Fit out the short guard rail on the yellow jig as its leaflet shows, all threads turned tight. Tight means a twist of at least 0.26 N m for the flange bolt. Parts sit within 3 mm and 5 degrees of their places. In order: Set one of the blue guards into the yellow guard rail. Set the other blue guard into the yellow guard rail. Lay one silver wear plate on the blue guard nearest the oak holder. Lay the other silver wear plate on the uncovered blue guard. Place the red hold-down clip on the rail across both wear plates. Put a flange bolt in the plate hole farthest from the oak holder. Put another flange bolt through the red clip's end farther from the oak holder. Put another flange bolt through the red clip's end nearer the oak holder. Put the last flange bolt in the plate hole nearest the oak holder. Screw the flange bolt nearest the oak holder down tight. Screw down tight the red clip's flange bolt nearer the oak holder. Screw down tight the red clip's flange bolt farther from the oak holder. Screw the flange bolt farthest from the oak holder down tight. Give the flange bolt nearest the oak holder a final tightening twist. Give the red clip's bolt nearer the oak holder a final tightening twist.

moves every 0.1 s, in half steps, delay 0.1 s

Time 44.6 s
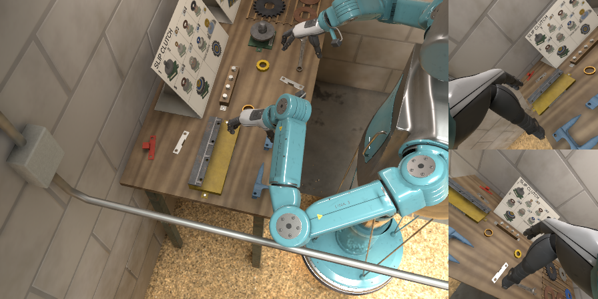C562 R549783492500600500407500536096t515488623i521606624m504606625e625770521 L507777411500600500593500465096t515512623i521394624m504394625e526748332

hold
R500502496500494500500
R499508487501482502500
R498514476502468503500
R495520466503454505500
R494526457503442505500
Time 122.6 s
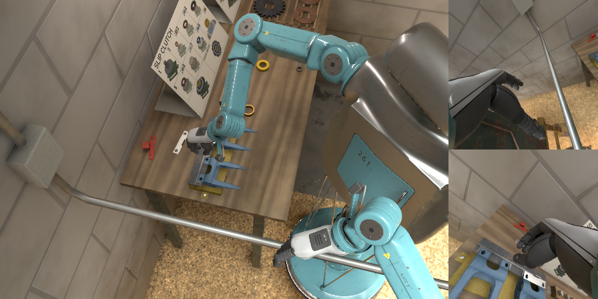C562 R465819421500600500408500539013t515533624i521560625m504561625e509747478 L531741314500600500598500517096t515512623i521394624m504393625e595727267

hold
E491495
E467483
E437467
E413454
E408451
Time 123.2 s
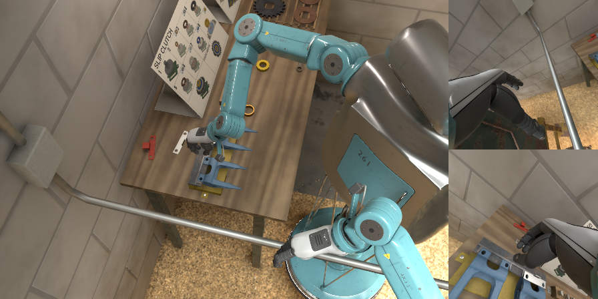C562 R465819421500600500408500539013t515533624i521560625m504561625e509747478 L531741314500600500598500517096t515512623i521394624m504393625e595727267

E425461
hold
hold
hold
hold
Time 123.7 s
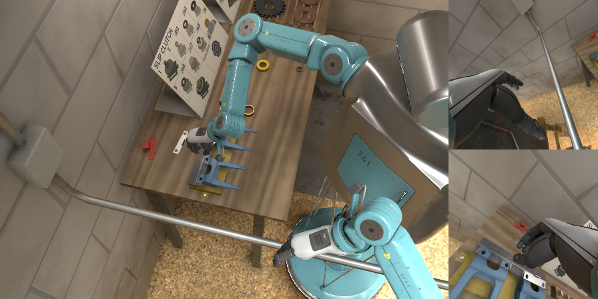C562 R465819421500600500408500539013t515533624i521560625m504561625e509747478 L531741314500600500598500517096t515512623i521394624m504393625e595727267

hold
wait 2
R490504512t500497500i500503500m500503500
R478508528
R466512546
R457516558
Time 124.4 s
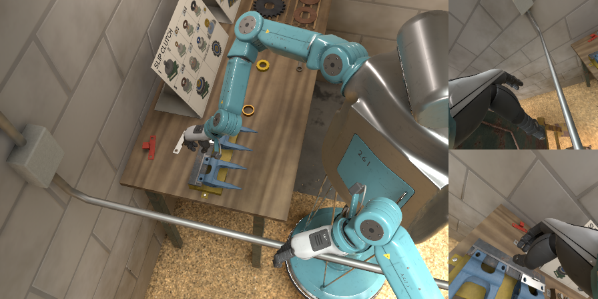C562 R462820425501600500408501539018t515530624i521563625m504563625e510746479 L531741314500600500598500517096t515512623i521394624m504393625e595727267

R443522573
R437528583
R441540579
R451554564
R472562540
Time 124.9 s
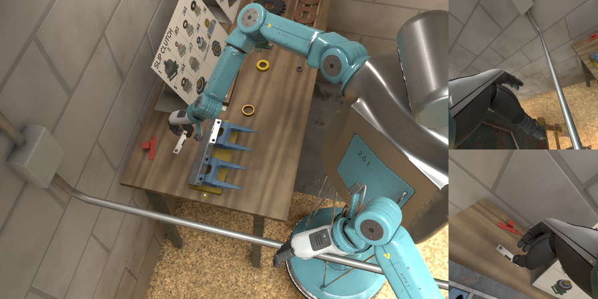C562 R447829445501600500408501539019t515530624i521563625m504564625e512741482 L531741314500600500598500517096t515512623i521394624m504393625e595727267

R488560518500500502500
R496546504
R500530500
hold
R500504500
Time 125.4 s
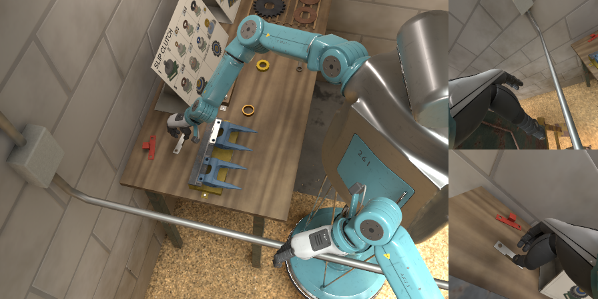C562 R445841449500600500408500539019t515530624i521563625m504564625e512749479 L531741314500600500598500517096t515512623i521394624m504393625e595727267

hold
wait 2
R502514498
R502530498
R502540500
R500540502
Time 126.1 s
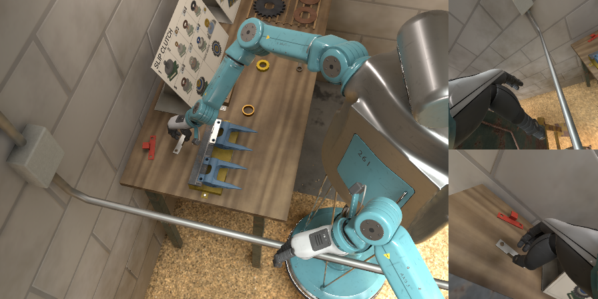C562 R445844449500600500408500539019t515530624i521563625m504564625e512752478 L531741314500600500598500517096t515512623i521394624m504393625e595727267

R500530500
R500518498
R500508500
hold
hold
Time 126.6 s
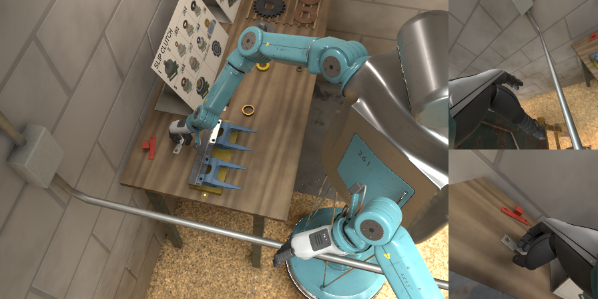C562 R445850449500600500408500539019t515530624i521563625m504564625e512756475 L531741314500600500598500517096t515512623i521394624m504393625e595727267

Rt500504500i500499500m500498500
Rt500506500i500497500m500496500
Rt500506500m500495500
Rt500505500i500496500m500495500
Rt500505500i500496500m500495500
Rt500505500i500496500m500495500
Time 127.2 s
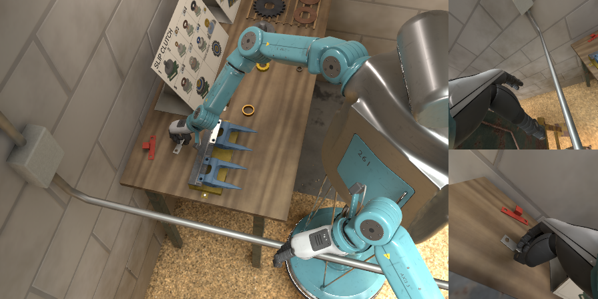C562 R445850449500600500408500539009t515536625i521561625m504559625e512757475 L531741314500600500598500517096t515512623i521394624m504393625e595727267

Rt500501500i500495500m500495500
Rt500499499i500495500m500495500
Ri500495500
Ri500495500m501500500
Rt500506499i500499499m500500499
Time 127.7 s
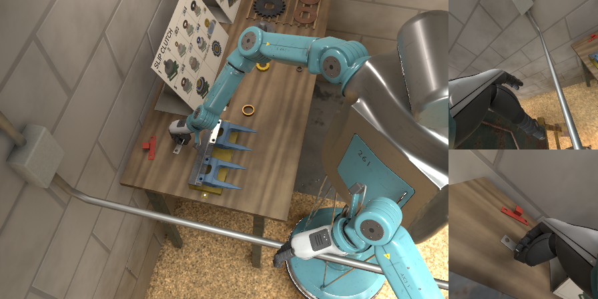C562 R444850449500600500408500539002t515536624i521554626m504552625e512756475 L531741314500600500598500517096t515512623i521394624m504393625e595727267

Rt501510498i499498498m500498499
R502500500t501512496i499496497m500496498
R500486500t501510497
R500466500i500495498
R500440500500498500500i500494498
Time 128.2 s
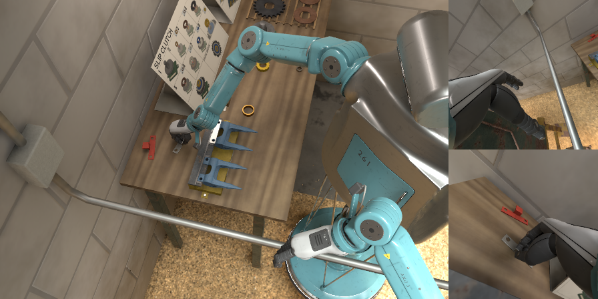C562 R445850449500600500408500539000t515540624i521554625m504552625e512756476 L531741314500600500598500517096t515512623i521394624m504393625e595727267

R502422496500492500500
R504414492500478500500
R508420488500462500500
R510446484500448500500
R512476480498438500500
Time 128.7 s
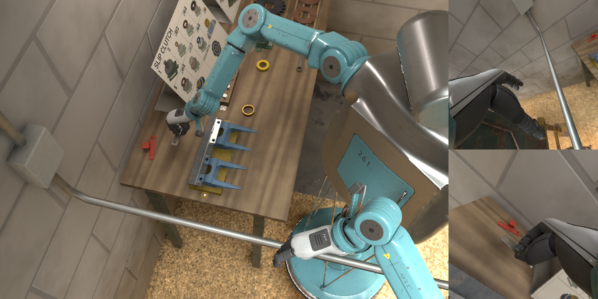C562 R446830448500600500403499523000t515540624i521553625m504552625e513740484 L531741314500600500598500517096t515512623i521394624m504393625e595727267

R514494478498434498500
R514500480500434498500
R512500482500442500500
R512500484500448500500
R510500486500452500500
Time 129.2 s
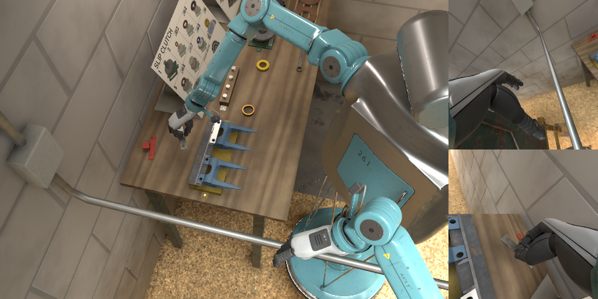C562 R449827442500600500406500466000t515540624i521553625m504552625e515733487 L531741314500600500598500517096t515512623i521394624m504393625e595727267

R506500486500458500500
R506500488500464500500
R508500490500466500500
R508500488500464500500
R510500486500458500500
